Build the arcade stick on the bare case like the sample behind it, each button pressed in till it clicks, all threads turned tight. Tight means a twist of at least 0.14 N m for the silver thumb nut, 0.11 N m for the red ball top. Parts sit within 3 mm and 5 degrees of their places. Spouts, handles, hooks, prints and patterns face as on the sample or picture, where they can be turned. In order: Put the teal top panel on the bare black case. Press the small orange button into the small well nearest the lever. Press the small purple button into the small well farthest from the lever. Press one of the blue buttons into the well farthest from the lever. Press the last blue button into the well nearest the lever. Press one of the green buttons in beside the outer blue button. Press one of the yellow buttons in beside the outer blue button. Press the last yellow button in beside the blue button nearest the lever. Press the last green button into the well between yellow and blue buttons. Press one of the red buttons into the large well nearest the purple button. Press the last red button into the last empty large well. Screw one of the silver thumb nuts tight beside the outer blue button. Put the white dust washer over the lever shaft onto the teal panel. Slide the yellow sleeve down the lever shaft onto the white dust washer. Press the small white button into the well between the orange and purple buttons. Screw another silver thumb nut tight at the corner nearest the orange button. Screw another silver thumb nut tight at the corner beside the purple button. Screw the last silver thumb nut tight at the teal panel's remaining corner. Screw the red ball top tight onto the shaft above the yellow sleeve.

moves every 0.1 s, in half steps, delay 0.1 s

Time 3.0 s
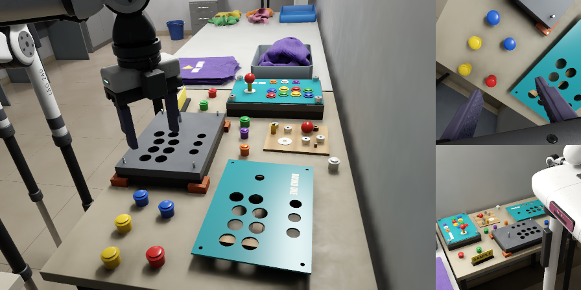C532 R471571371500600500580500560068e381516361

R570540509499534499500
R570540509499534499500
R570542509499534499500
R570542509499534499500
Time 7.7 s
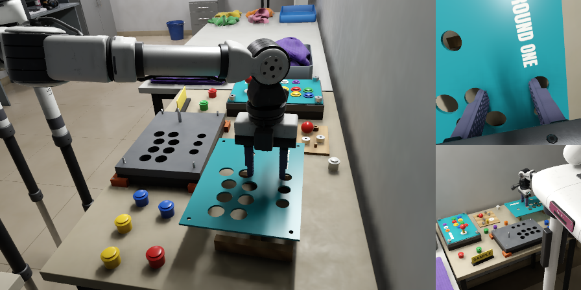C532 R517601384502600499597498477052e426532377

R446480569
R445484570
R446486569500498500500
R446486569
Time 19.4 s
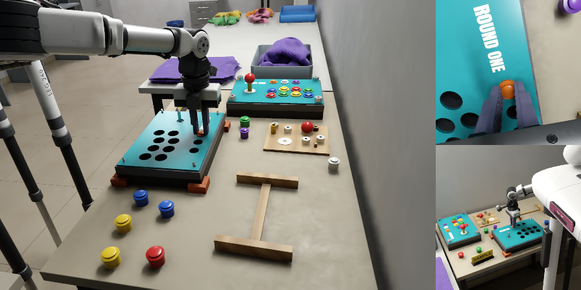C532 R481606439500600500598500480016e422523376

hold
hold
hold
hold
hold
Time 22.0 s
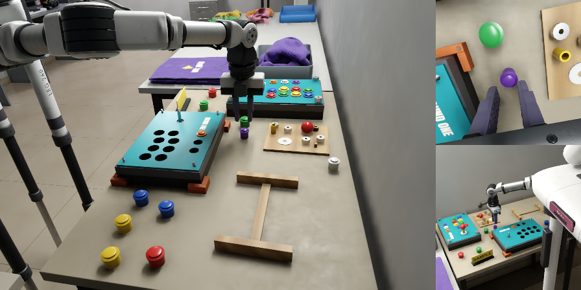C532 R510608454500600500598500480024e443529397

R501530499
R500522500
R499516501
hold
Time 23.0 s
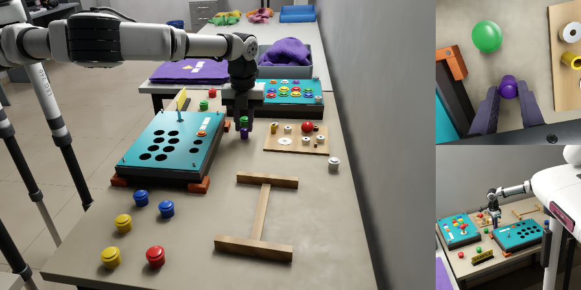C532 R510614454500600500598500480021e444533397

hold
hold
hold
R497476497
R492450491
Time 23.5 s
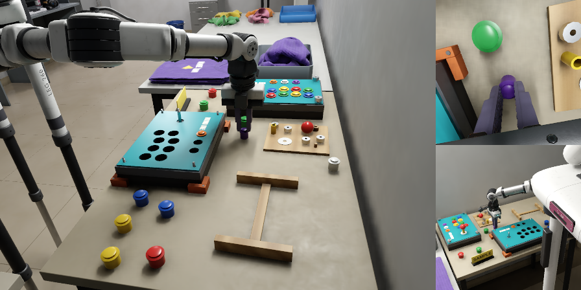C532 R510614454500600500598500480016e444533397

R477434475
R459432456
R442442440
R431456428
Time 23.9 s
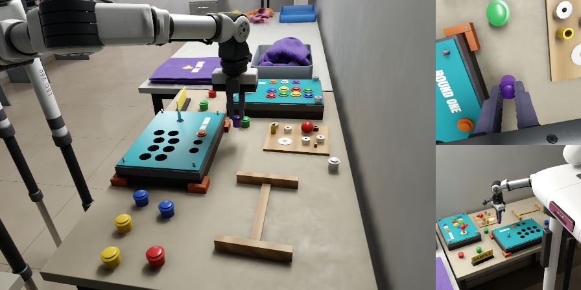C532 R504600447501600500598499480016e438525391

R425470422
R425478422
R431488428
R438496435
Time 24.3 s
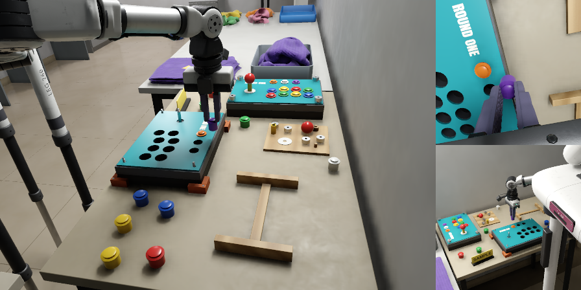C532 R488594431501600500598499480016e421518376

R448508447
R462516462
R478520476
R491518490
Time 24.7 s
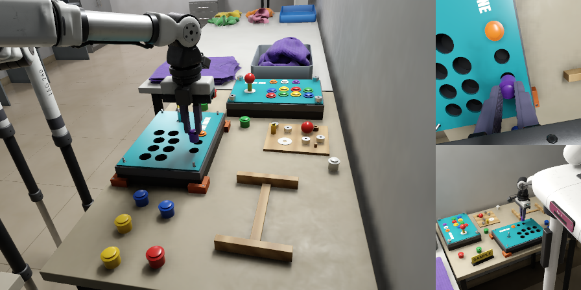C532 R478596421500600500598500481016e407517369

R497512497
hold
hold
hold
R503506500
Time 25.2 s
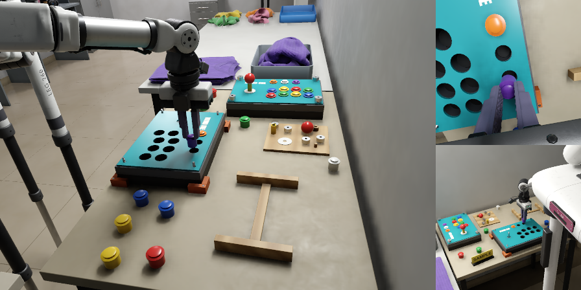C532 R477598420500600500598500480016e406519368

R503512500
R501516501
R500514500
R500514500
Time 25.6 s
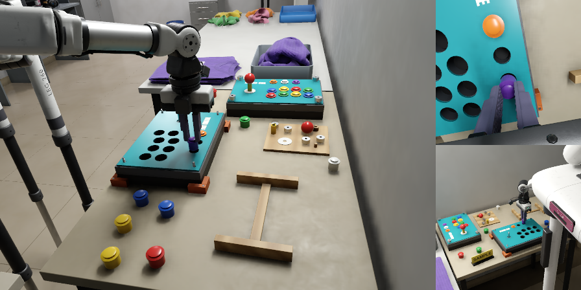C532 R477600420500600500598500480016e407520368

R500516500
R500522500
R500524500
R500522500
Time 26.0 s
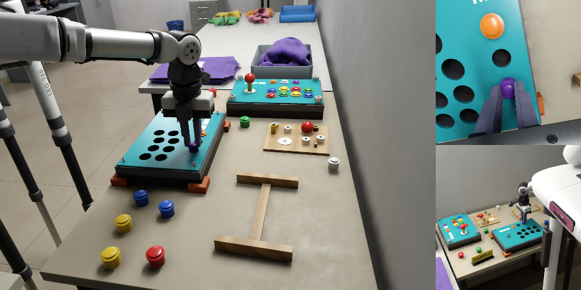C532 R477604420500600500598500480016e408522368

R500520500
R500520500
R500526500
R500528500
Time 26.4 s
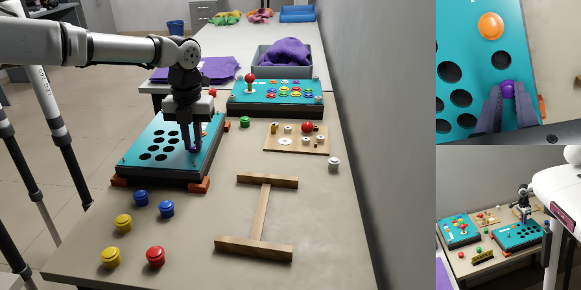C532 R477606420501600500598499480016e408523367

hold
hold
R500530500
R500534500
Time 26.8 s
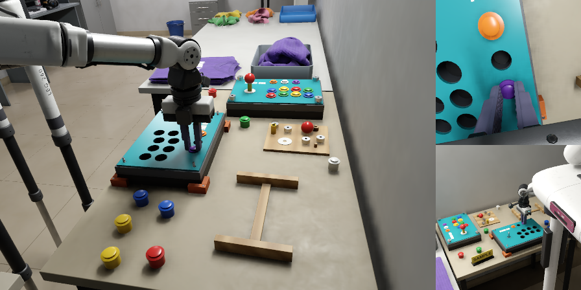C532 R477606420501600500598499480016e408523367

R500538500
R500542500
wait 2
R500522500
R500506500501500501510
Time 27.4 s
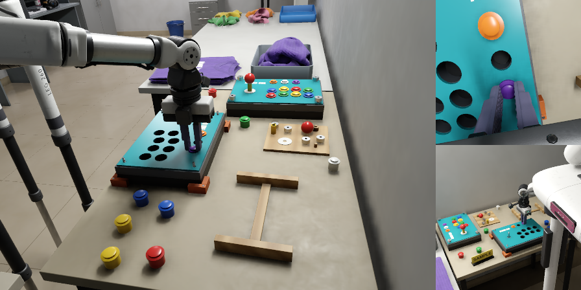C532 R477607420501600499598499480016e409523368

R500502500501500501505
R500500500
hold
hold
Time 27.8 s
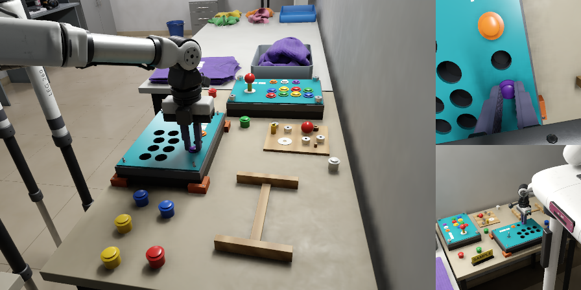C532 R477607420500600500598500480016e408523367

hold
R500498500
R499482499
R493464493
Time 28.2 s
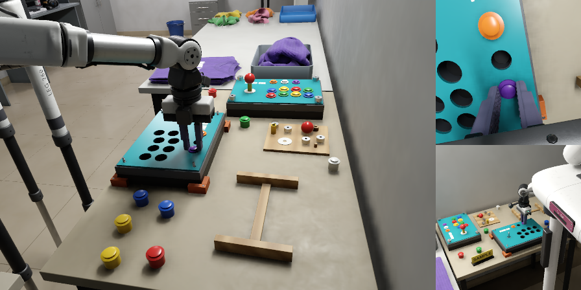C532 R477606420500600500598500480021e408523367

R476458474
R458466452500500500508
R445484437
R438498430
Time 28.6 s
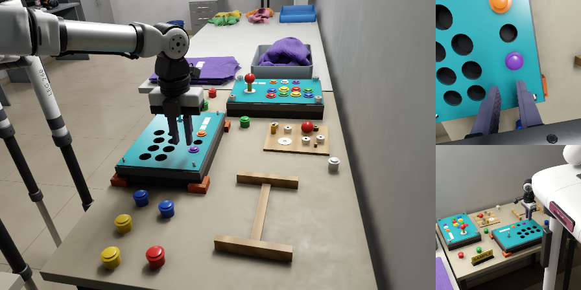C532 R471598413500600500598500480021e400518365

R436510428
R438516430
R444518440
R454518447
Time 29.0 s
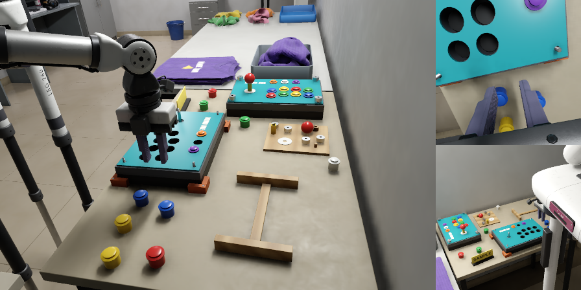C532 R457600397501600500598500480029e380518360

R464518457
R472518469
R482516481
R491514490
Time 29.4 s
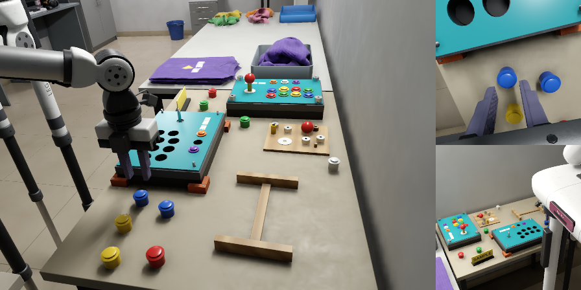C532 R450604389500600500598500480029e369519359

hold
hold
R500500500
hold
R500504500
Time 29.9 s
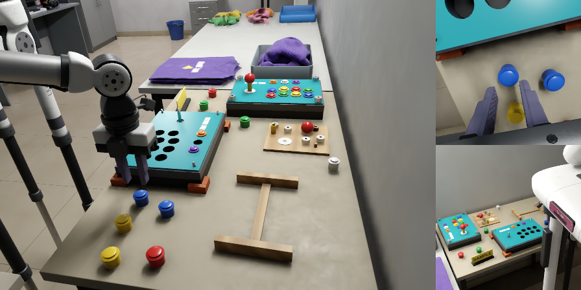C532 R449605389500600500598500480029e368520359

R501518501
R501532504
R501536501
R500532500
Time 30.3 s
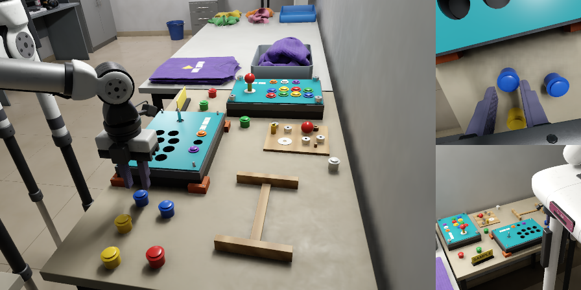C532 R449610389500600500598500480029e369522358

R500524500
R500516500
hold
hold
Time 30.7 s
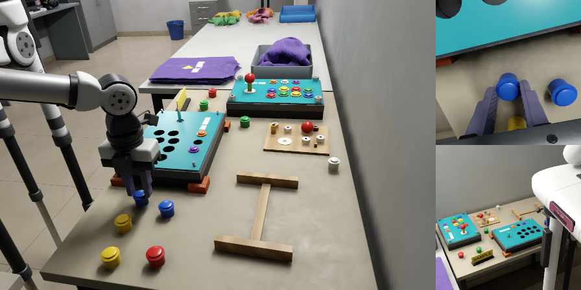C532 R449615389500600500598500480030e370525358

R500500500499500501470
hold
R500500500500500500500
hold
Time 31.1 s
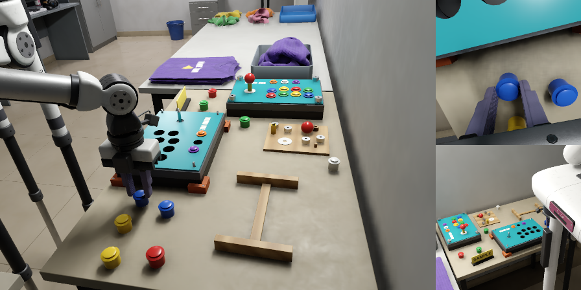C532 R449615389500600500598500480029e371525358

hold
hold
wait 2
R501478501
R501454504
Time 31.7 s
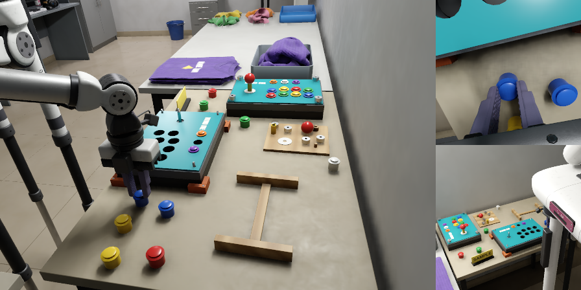C532 R449614389500600500598500480022e370525358

R498432513
R497420527
R496428552
R496448575e517498501
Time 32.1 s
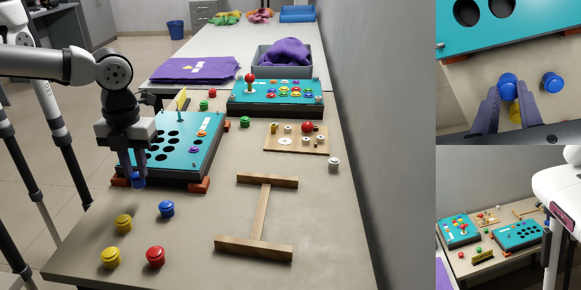C532 R449601392500600500598500480022e369517360

R494476582e528518496
R494498576
R496510564
R498514551
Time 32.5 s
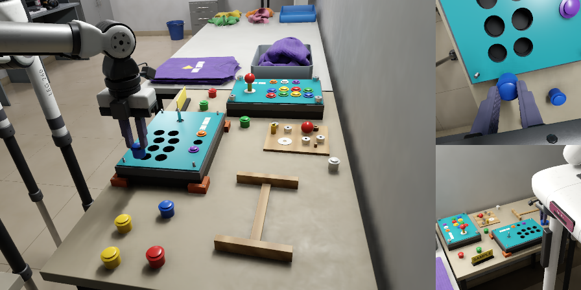C532 R448594408500600499598500480022e374517360

R499514531
R499514514
R500508506501500499500
hold
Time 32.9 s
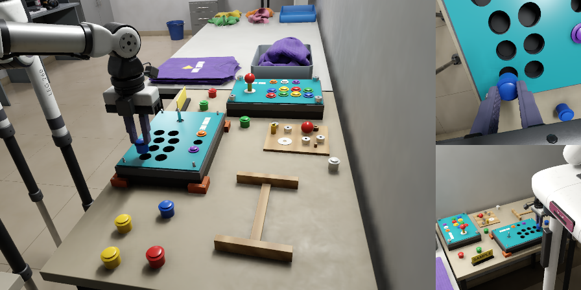C532 R447597416500600500598500480022e380518360

R500500500
hold
R500502500
R500508500
R503516500
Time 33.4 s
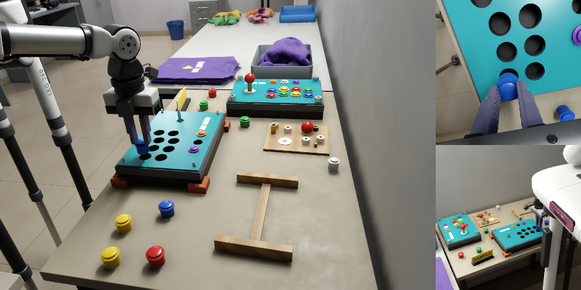C532 R447598416500600500598500480022e379518360

R503516500
R500514500
R500514500
R500516500
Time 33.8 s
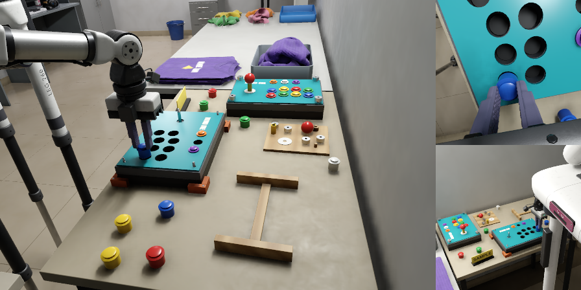C532 R448601416500600500598500480022e380519360

R500520500
R500526500
R501534499
R501526499
